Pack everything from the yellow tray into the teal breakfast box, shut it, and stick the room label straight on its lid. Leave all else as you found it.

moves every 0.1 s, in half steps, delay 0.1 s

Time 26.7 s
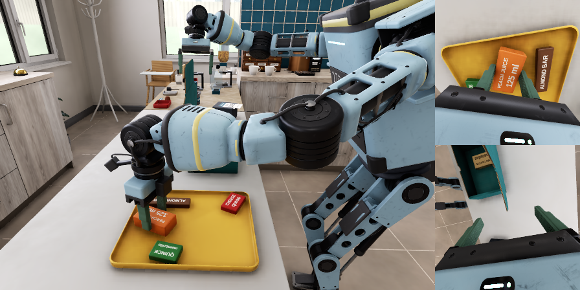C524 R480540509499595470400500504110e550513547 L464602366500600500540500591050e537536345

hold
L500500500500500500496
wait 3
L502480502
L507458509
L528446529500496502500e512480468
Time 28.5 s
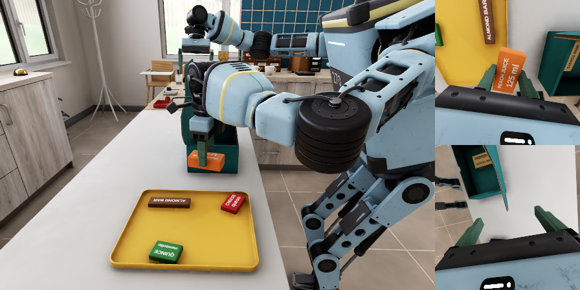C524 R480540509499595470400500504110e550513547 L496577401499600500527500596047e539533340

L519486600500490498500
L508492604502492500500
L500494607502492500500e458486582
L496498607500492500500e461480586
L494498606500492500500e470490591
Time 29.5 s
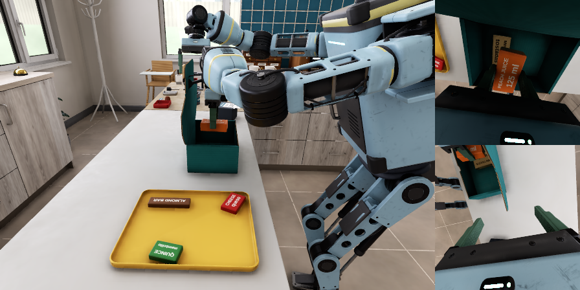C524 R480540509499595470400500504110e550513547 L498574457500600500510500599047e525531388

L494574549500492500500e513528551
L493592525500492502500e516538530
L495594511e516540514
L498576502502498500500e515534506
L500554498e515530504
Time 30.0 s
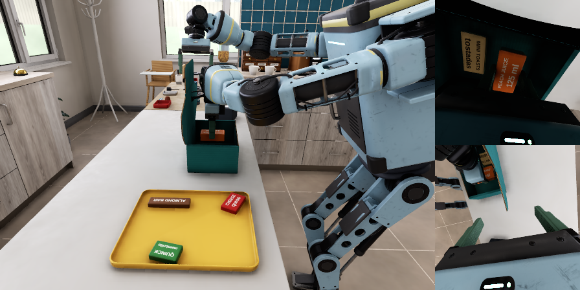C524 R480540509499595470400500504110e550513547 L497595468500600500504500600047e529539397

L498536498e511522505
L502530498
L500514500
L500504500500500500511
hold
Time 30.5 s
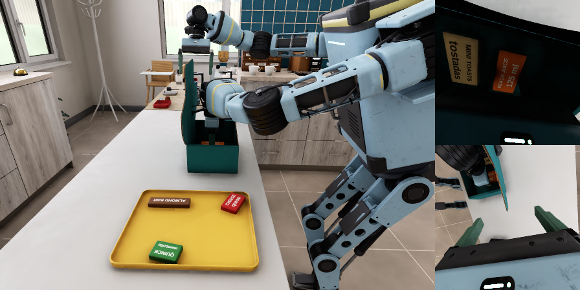C524 R480540509499595470400500504110e550513547 L497602467500600501504499600047e530543398

hold
hold
hold
hold
L500476498
L500450498
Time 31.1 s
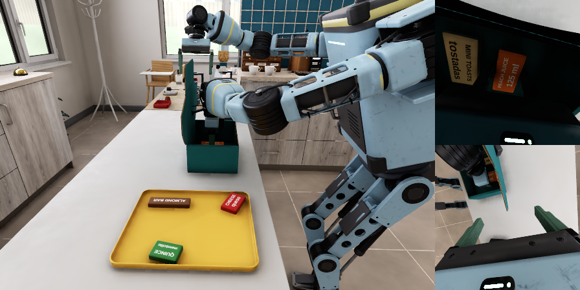C524 R480540509499595470400500504110e550513547 L497601467500600501504499600058e530542397

L501420496500494500500
L504406487498486500500
L505410465500476500500
L508432440500466500500
L507466414500462498500e497498418
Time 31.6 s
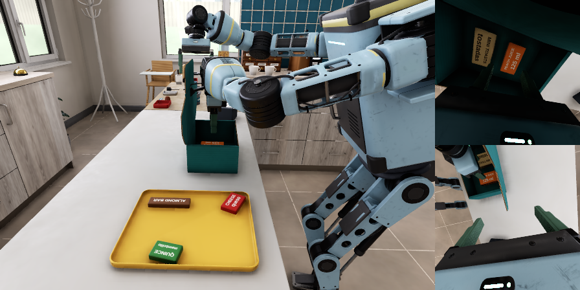C524 R480540510499595470400500504110e550513547 L498579460499600501487499599058e526536389

L506492396500462498500e503504401
L505504388500464498500e508494390
L505504386500464498500e516492391
L503502387500462500500e527496398
L505506388500462500500e533502403
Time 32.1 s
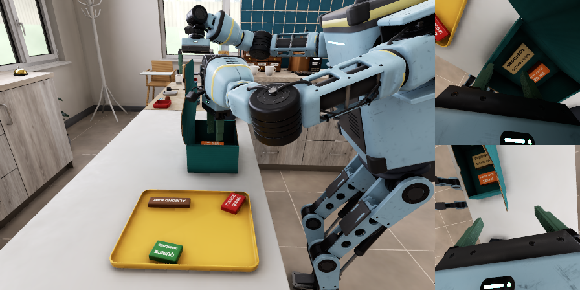C524 R480540509499595470400500504110e550513547 L499578431500600501453499588058e530536360

L507506388500462498500
L510506390500462498500
L516510391498462500500
L528518393498462498500
L539526402500464498500
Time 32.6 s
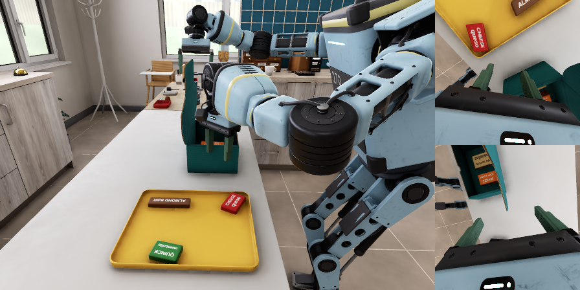C524 R480540509499595470400500504110e550513547 L504581401500600500425500566058e543536335

L547530411500464500500
L542524434500472500500
L530516456500482500500
L515510478500490500500
hold
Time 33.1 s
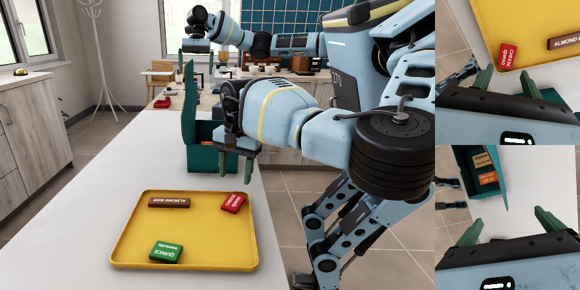C524 R480540509499595470400500504110e550513547 L513586385499600501412499548058e557533321

L500500500
hold
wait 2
L495524495
L492548489e504506499
L492564487
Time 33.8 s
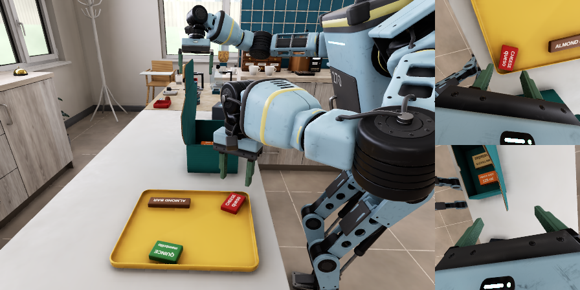C524 R480540509499595470400500504110e550513547 L512590384500600500412500547058e557534321

L492566487500498500496
L495562493
L498548498500500500497
L500526500
hold
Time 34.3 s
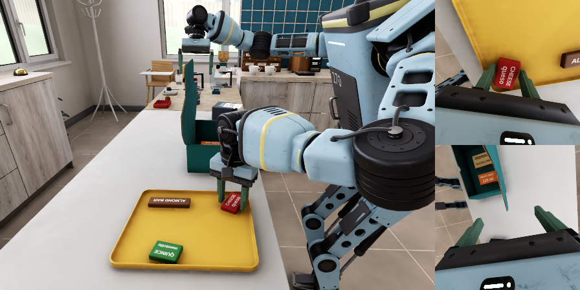C524 R480540509499595470400500504110e550513547 L511605382500600500412500547051e558539322

hold
L500500500500500500496
L500500500
L500500500500500500496
hold
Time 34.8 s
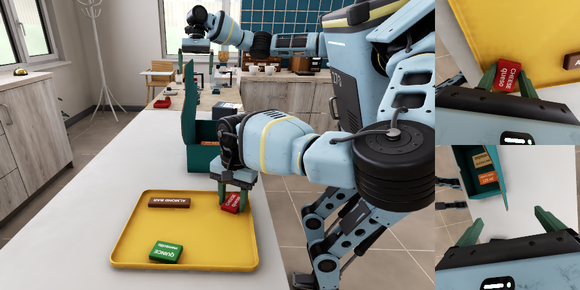C524 R480540509499595470400500504110e550513547 L511605382500600500412500547045e558539322

L500498500500500500496
hold
hold
L500500500
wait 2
L498478502500502500500
L495456509500504500500
L482438531500516500500
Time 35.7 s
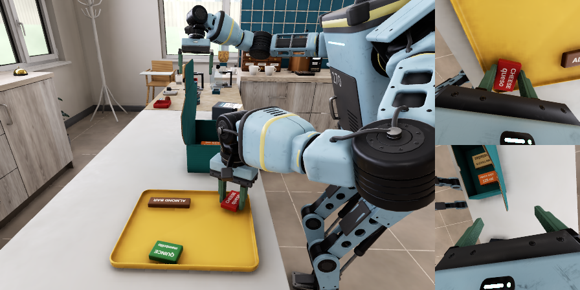C524 R480540509499595470400500504110e550513547 L510601383500600500412500548044e558537322

L471432554500528500500
L461432568500536500500
L461436572500538500500e439490557
L463442573500538500500e439486561
L468450577500538500500e444488566
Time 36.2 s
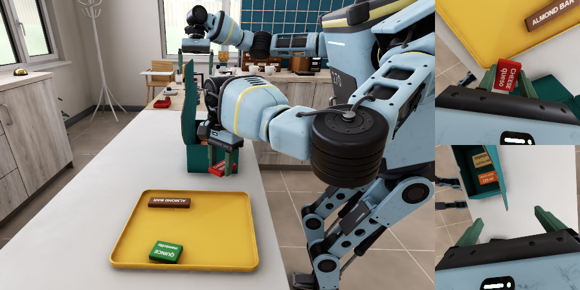C524 R480540509499595470400500504110e550513547 L501583400500600501432500573044e543535336

L475462584500538500500e449492571
L482472591500538502500
L492486594500538502500
L497492599500536502500
L500496603500538500500
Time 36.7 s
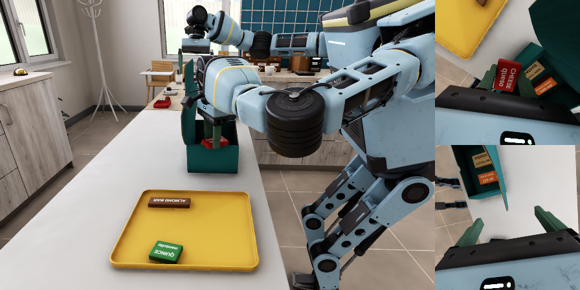C524 R480540509499595470400500504110e550513547 L497577425500600501462500592044e531534357

L499502599500538500500
L495520585500536502500
L493540566500536502500
L487566540500534500500e499514536
L485584520502530500500
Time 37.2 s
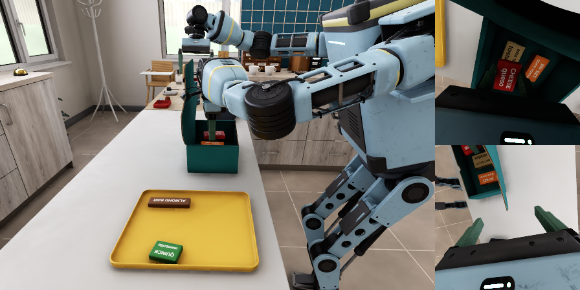C524 R480540509499595470400500504110e550513547 L496585445500600500495500600044e527536375

L489576506502518500500
L496556501
L500540500500500502500
L502530500
L502516500
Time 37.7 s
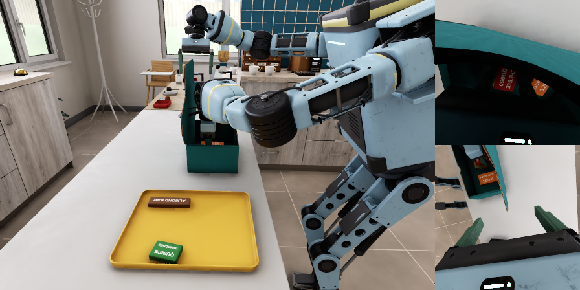C524 R480540509499595470400500504110e550513547 L494600446500600501504500600044e529542377

L500506500500500500511
hold
hold
hold
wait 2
L500478500
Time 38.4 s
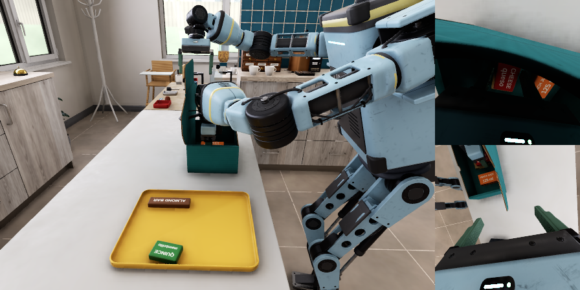C524 R480540509499595470400500504110e550513547 L494601446500600501504500600055e529542377

L500454498
L505428495500508500500
L513414488500516500519e485458480
L515420474500526500500
L517440459500534498500
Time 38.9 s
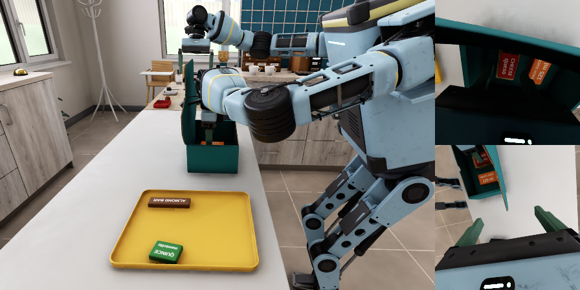C524 R480540509499595470400500504110e550513547 L496584444499600501512499599072e527534372

L514466440500536498500
L510486424500536500500
L507500414498536500500
L505504413498536500500
L505504413500536500500
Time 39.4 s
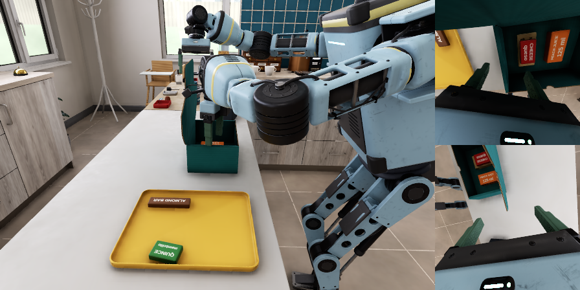C524 R480540509499595470400500504110e550513547 L499578425500600500544500590074e531531353

L503504413500538500500e532484425
L497506414500538500500e533482431
L492506412500536500500e536484439
L489506415500536500500
L485508415498536500500
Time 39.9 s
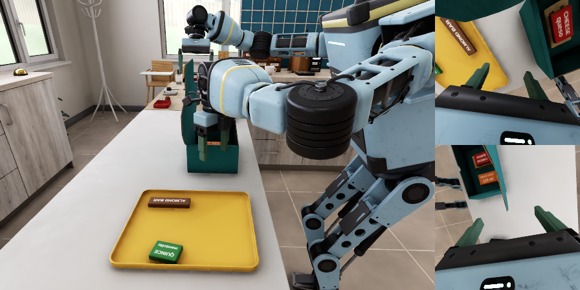C524 R480540509499595470400500504110e550513547 L498579401500600501572499569074e541527335

L482512414498536500500
L480508414500538500500
L480508414500538500500
L482510414500536500500
L482510414498536502500
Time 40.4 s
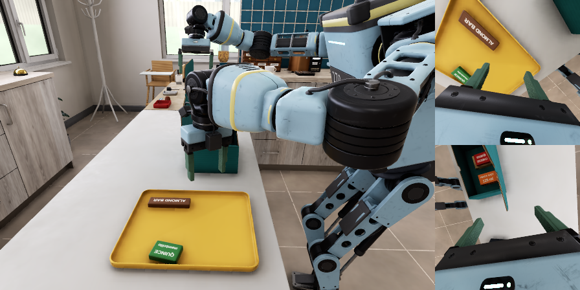C524 R480540509499595470400500504110e550513547 L493582378500600501592499540074e550525324

L480508414498538502500
L477508416500538500500
L475510419500536500500e512488486
L468510424500536500500e505490493
L458508429498536502500e494496503
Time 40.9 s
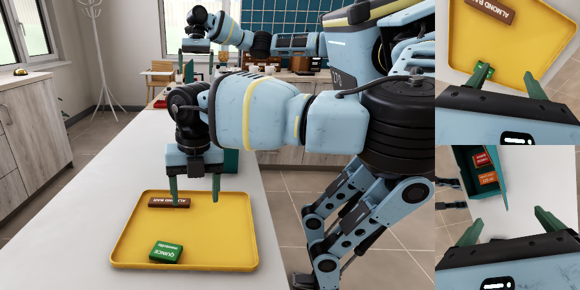C524 R480540509499595470400500504110e550513547 L487585355500600501600500507074e555522319

L449510438498538502500
L444510445500536500500
L452506458500528500500
L466504472498518502500
L482502486498510502500
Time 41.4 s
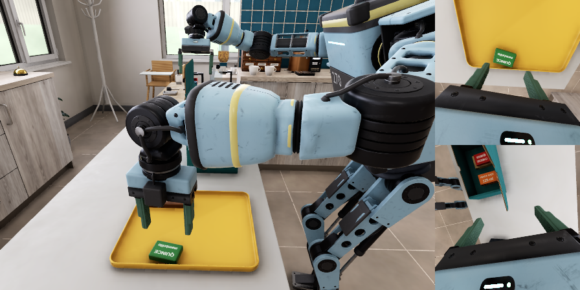C524 R479540509499595470400500504110e550513547 L475587341501600501597500477074e549523324

hold
hold
hold
hold
L503522508
L506546515
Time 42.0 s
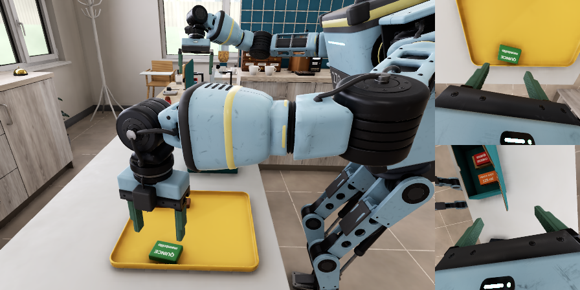C524 R480540509499595470400500504110e550513547 L473587340500600500597500474074e548524325

L507564519
L505568520500500500496
L504562514
L501546506
L500524500
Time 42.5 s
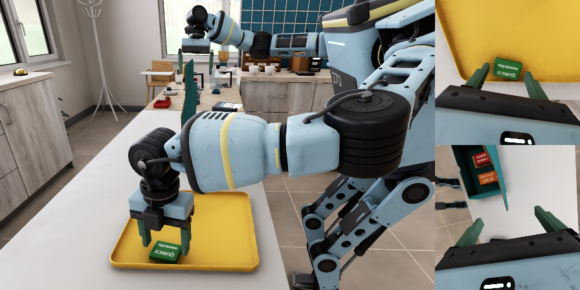C524 R480540509499595470400500504110e550513547 L475603344500600500597500474074e548530328

hold
L500500500500500500496
hold
L500500500500500500496
hold
